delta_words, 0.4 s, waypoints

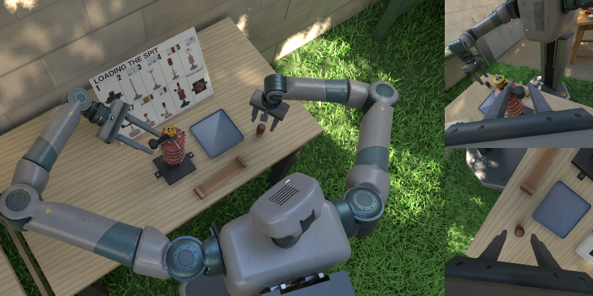R 248 1515 753, 0 100 0, -87 0 49, 66. L -133 1322 578, 82 51 -24, -34 10 -94, 50. Base. Camera 2338, 6 92 39, 100 -6 0

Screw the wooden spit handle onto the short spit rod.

R left 2 down 34 near 1 tipaway 0 L right 1 down 1 near 1 B500500500
